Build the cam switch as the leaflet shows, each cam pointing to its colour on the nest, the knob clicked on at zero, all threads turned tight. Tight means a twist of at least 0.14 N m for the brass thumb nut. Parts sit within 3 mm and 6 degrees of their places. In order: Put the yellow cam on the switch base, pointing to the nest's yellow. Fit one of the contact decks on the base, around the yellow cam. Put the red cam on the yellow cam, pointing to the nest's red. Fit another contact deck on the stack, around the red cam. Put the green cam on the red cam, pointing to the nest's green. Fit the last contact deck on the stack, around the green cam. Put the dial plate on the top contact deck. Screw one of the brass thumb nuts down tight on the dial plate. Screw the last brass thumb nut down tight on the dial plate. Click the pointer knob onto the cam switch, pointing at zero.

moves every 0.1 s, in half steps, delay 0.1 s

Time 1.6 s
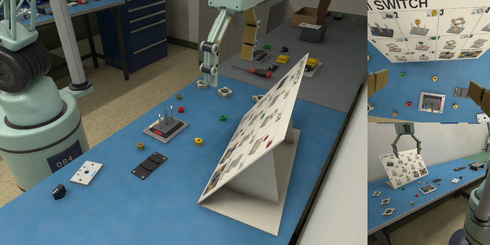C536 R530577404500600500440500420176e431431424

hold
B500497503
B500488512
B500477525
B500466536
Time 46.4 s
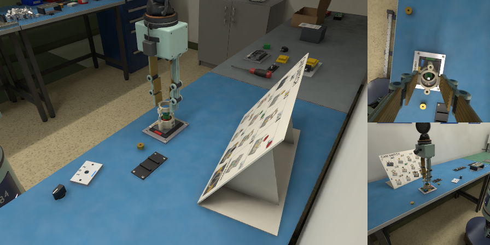C536 R486612424500600500580500440053e408440403

R500536500
R500536500
R500528500
R500516500
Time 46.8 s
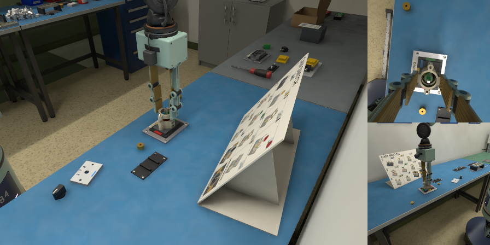C536 R486618424500600500580500440053e413443404

hold
hold
hold
R500500500500500500511
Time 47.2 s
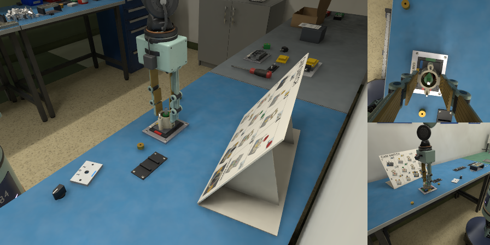C536 R486620424500600500580500440053e414444404

hold
hold
hold
R500490500
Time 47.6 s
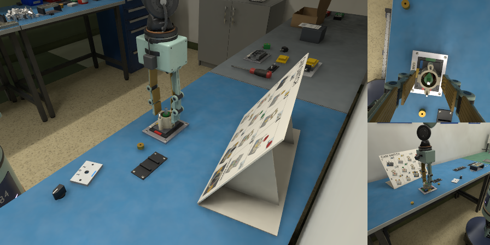C536 R486620424500600500580500440064e414444404

R500474500
R500452500500502500500
R498434500500504500500
R489440496500516500500
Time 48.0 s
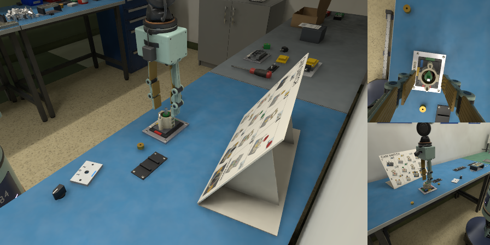C536 R486613424501600500579500439064e410441403

R475466491500538502500
R466492487500558502530
R459502483500570502500
R453504480500574502500
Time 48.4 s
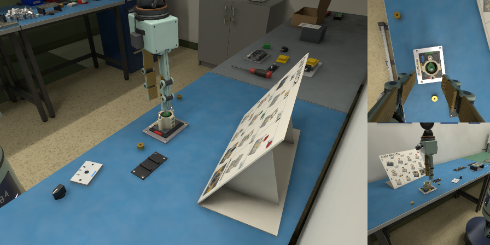C536 R480606422501600500555500416064e401437401

R453504480500574502500
R455504482500574500500
R455504482500572502500
R461504483500562502500
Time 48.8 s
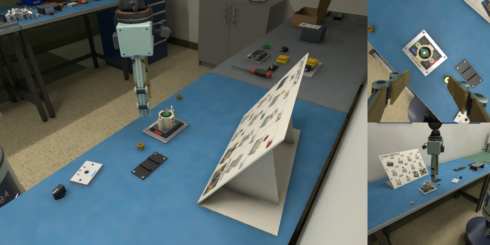C536 R469607418501600500500500400094e395433398

R474504488500546502500
R483500492500526502500
R495500497500510502500
R500500500
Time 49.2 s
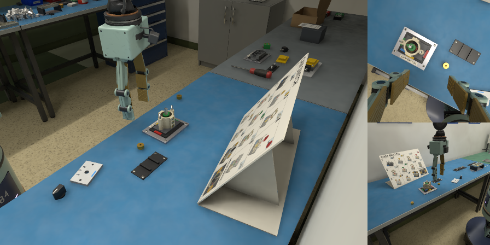C536 R464608415501600500471500404094e391432397

hold
hold
B498498500
B493489500
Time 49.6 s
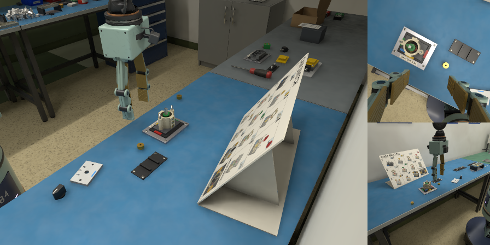C536 R464608416500600500470500404094e391432397

B487476500
B480465500
B475456501
B472450501
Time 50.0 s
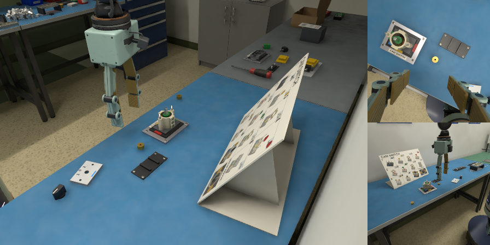C536 R456608405500600499471499404094e385432389

B470448501
B471450501
B474454500
B478462500
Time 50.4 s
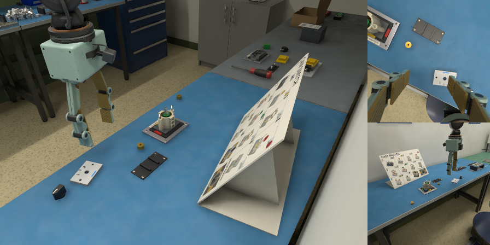C536 R440608385500600500471500404094e369432368

B484472500
B491483500
hold
hold
